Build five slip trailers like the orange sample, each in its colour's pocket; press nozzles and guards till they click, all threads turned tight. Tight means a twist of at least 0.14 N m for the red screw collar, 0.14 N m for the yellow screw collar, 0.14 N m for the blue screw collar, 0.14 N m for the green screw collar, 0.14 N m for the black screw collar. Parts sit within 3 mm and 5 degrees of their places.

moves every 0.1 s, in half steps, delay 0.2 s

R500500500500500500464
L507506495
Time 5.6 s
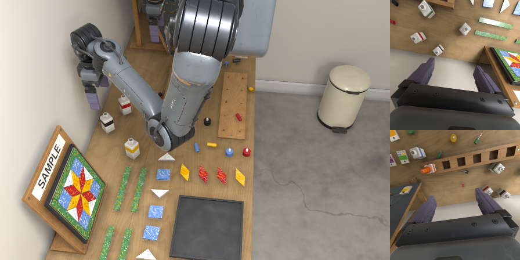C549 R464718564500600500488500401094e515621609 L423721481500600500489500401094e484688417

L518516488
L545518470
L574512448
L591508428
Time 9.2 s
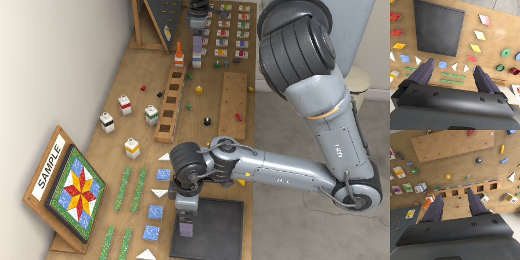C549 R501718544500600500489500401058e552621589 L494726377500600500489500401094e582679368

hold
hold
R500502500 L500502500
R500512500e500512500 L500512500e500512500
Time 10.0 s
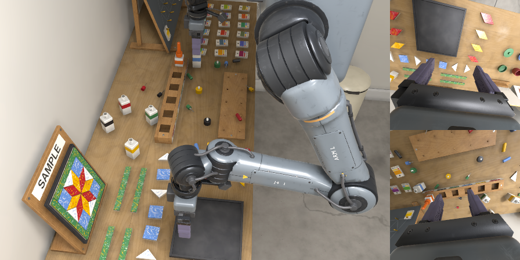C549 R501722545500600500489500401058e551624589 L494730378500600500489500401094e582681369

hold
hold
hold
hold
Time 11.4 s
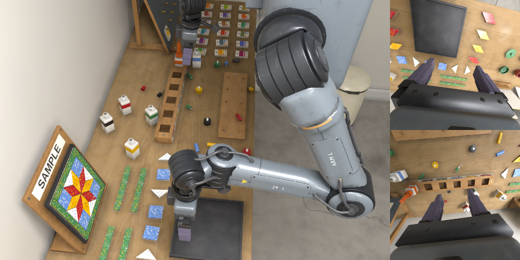C549 R489727534487599494502494400058e549636588 L494733378500600500489500401094e582686368

R405480417494480538500e487570468
R403468419496484540500e491574462
R406462428498488538500e496578455
R408456438500492538500e502580446
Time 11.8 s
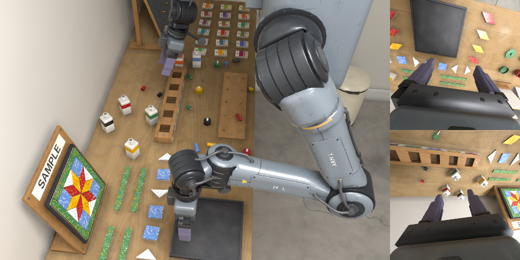C549 R469724517464592485521493403058e545650582 L494733378500600500489500401094e582686368

R412452453503500535500e507582438
R423454473506506531500e512580431
R434458492506512525500e519576426
R448468513510518516500e522572418
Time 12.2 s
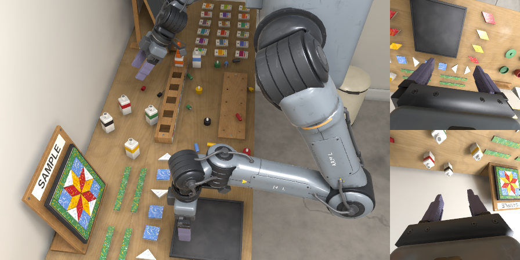C549 R448714503441579483528500404058e544668570 L494733378500600500489500401094e582686368

R463480529511522508500e527566413
R482496542508524499500e533560412
R503514551507524491500e535550410
R520528554507524483500e535540412
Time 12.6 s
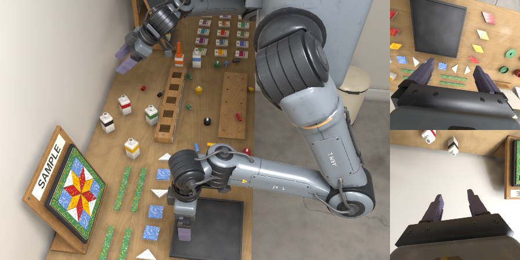C549 R436707505430571496515509402058e549685551 L494733378500600500489500401094e582686368

R537542552503522476500e535530416
R552552548500520472500e534522420
R565558542499518467500e533516426
R572560531495514467500
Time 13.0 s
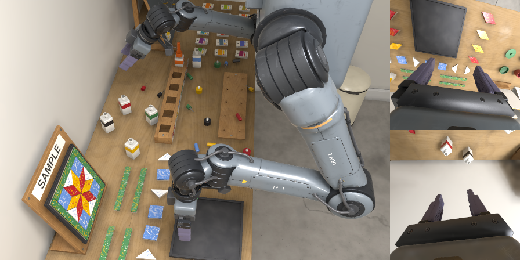C549 R440713516440579510500512401058e557695530 L494733378500600500489500401094e582686368

R576560519491510468500
R575554511490508470500e524500445
R572548505490508472500e523498457
R565542499489506476500e518498460
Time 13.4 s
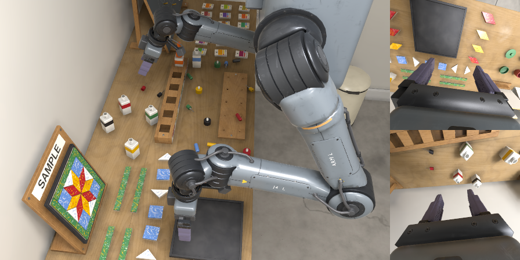C549 R456727523462592511492509401058e564698511 L494733378500600500489500401094e582686368

R553534496491502480500e513496466
R541524494492502485500e510496475
R529516496494502489500e506498485
R514508498
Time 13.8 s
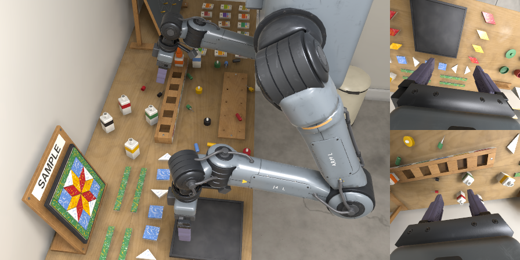C549 R470736523480598505489502401058e568697501 L494733378500600500489500401094e582686368

R504502499
hold
hold
hold
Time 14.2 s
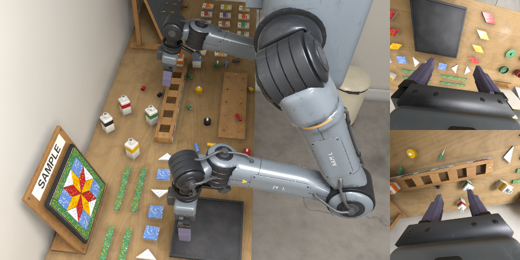C549 R474738522485599502489500401058e569697499 L494733378500600500489500401094e582686368

hold
E510501
E533503
E565505
E597508
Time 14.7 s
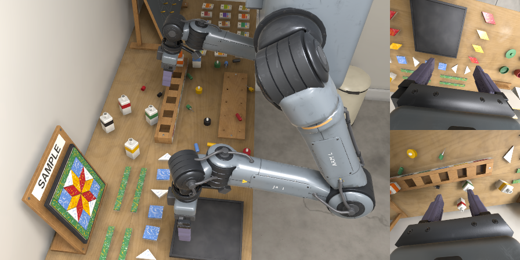C549 R474738522485599502489500401058e569697499 L494733378500600500489500401094e582686368

E623510
E639512
E644512
E638512
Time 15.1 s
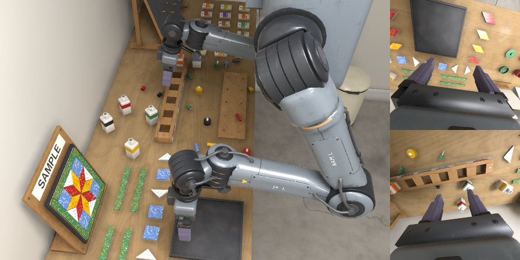C549 R474738522485599502489500401058e569697499 L494733378500600500489500401094e582686368

E620510
E592508
E557505
hold
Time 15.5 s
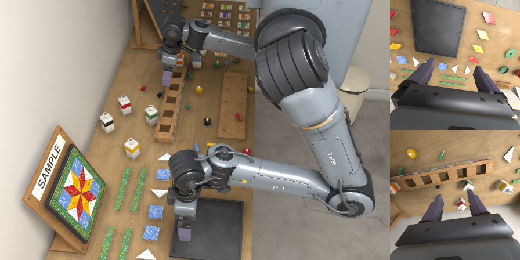C549 R474738522485599502489500401058e569697499 L494733378500600500489500401094e582686368

hold
hold
hold
hold
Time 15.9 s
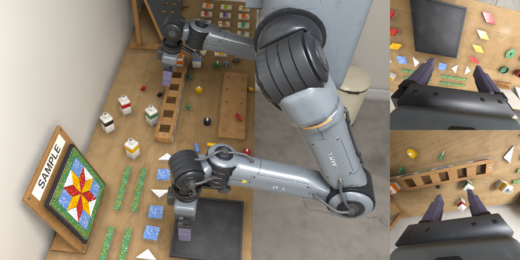C549 R474738522485599502489500401058e569697499 L494733378500600500489500401094e582686368

hold
R485508489499486496500
R468522479499468494500
R451546469502440489500
R445568462504416485500
R448572465504418485500
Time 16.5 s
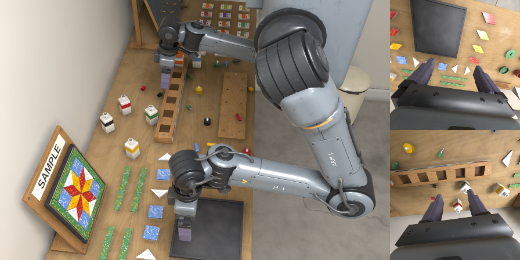C549 R471741520487599500500500400058e565697499 L494733378500600500489500401094e582686368

R458564473503436489500
R475548483502462493500
R488530493501484498500
R496514499
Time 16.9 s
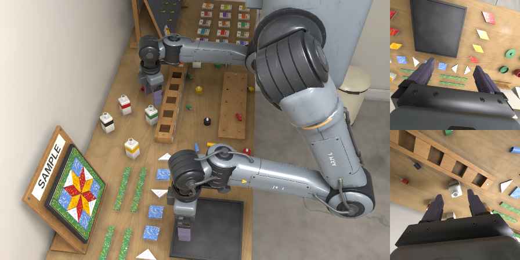C549 R460756513499600499555500417058e550698504 L494733378500600500489500401094e582686368

hold
hold
R500520498
R500542498
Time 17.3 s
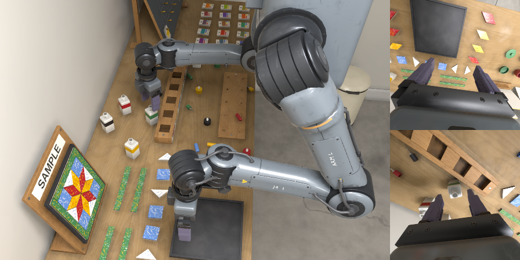C549 R458760512500600500561500421058e547698506 L494733378500600500489500401094e582686368

R500544500500500502500
R500538502
R500528502
R500516500
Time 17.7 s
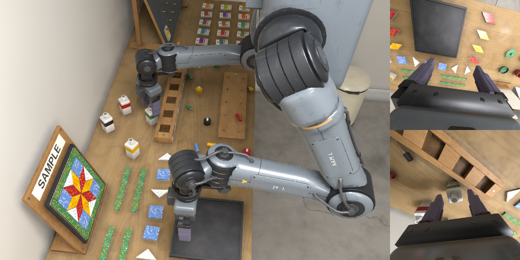C549 R458767511500600500561500421058e547698508 L494733378500600500489500401094e582686368

R500506498
hold
R500500500
hold
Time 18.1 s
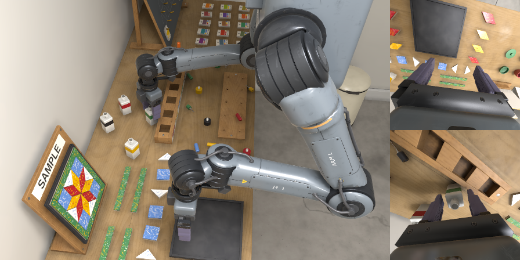C549 R458771511500600500561500421058e546698509 L494733378500600500489500401094e582686368

R500500500500500500460
R500500500500500500460
R500500500500500500460
R500500500500500500460
R500500500500500500460
hold
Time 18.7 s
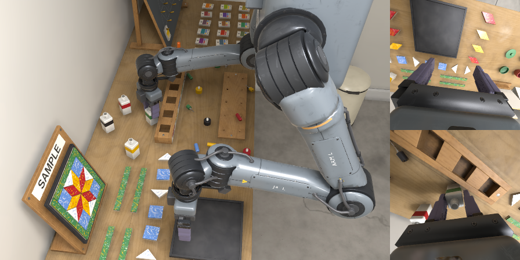C549 R458771511499600500561500421035e546698509 L494733378500600500489500401094e582686368

R500498500
R500482500
R502460501500496498500
R512440514500474498500
R524432531500450500500
